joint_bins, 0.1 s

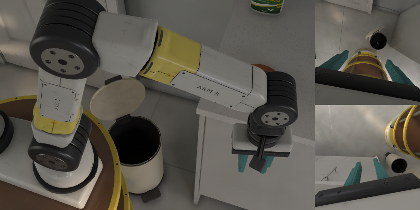R joints 83 2 5 106 -2 63 -92, 164 -590 1085, 0 0 -100, -26 97 0, 36. L joints -22 10 -6 107 -8 66 20, 497 68 1105, 0 0 -100, 0 -100 0, 110. Camera -260 -567 1936, 50 23 -84, 35 -94 -5

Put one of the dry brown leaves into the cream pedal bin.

123 130 132 128 125 126 124 83 133 124 125 132 127 127 120 255
